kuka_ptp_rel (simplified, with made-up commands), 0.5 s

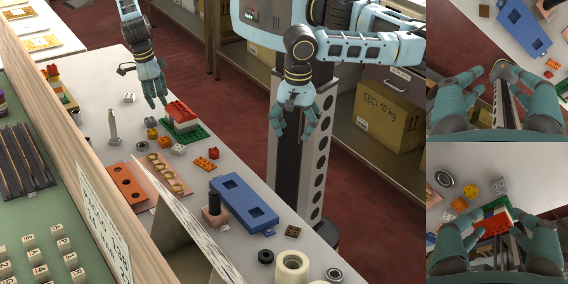R joints 93 51 -104 112 -80 75 10, 402 -156 98, -16 15 -98, -68 -74 0, 44, tips 18 -30 131, 19 30 131, -19 30 131, -19 -30 131. L joints 92 82 -84 123 -85 96 -23, 381 327 195, -1 0 -100, 43 -90 0, 44, tips 19 30 131, 19 -30 131, -19 -30 131, -19 30 131. Torso joints 757. Base. Camera 1256 957 899, -57 -59 -57, -71 70 -2

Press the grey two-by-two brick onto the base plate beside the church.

R: PTP_REL {A1 -3.23, A2 -1.67, A3 -1.16, A4 -3.88, A5 -2.43, A6 0.92, A7 -18.72}
R: GRIP(44.5)
L: PTP_REL {A1 -0.51, A2 -0.72, A3 0.59, A4 0.19, A5 -0.46, A6 -0.06, A7 13.11}
L: GRIP(44.1)
